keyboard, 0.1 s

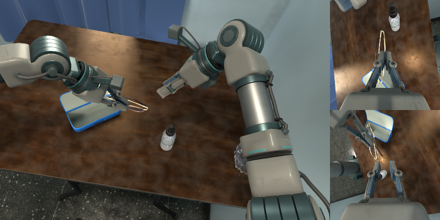R 58 476 361, -54 84 9, 45 19 87, 24. L -55 536 341, 59 80 8, -27 28 -92, 3. Camera 681, 9 85 52, 99 -11 0

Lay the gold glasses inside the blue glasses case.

R> z14 L> a6 f2 w2 k2 q4 x3
